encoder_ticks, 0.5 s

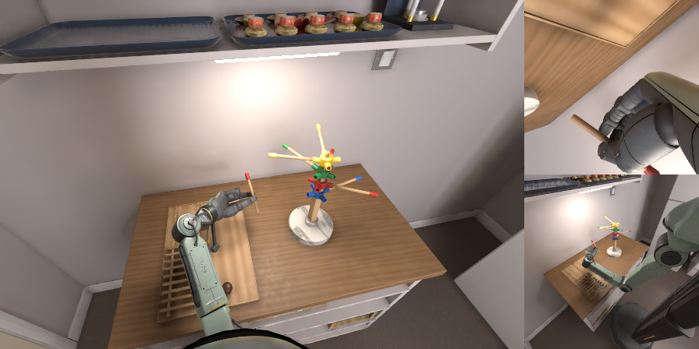R joints -16 14 96 -65 -71 -57, 668 -84 179, 19 -98 8, 83 12 -54, 5, tips 19 41 148, 30 66 149, 9 65 150, -13 51 67. Torso joints 696. Base. Head -11 43. Camera 111 -16 821, 72 -14 -68, -19 -98 0
1867,2207,3138,1304,1237,1398,5,19,41,148,30,66,149,9,65,150,-13,51,67,696,0,0,2048,1923,2538

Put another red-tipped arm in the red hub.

1970,2139,3132,1118,1459,1225,0,20,52,145,30,62,148,8,60,147,-13,50,68,696,0,0,2048,1923,2539
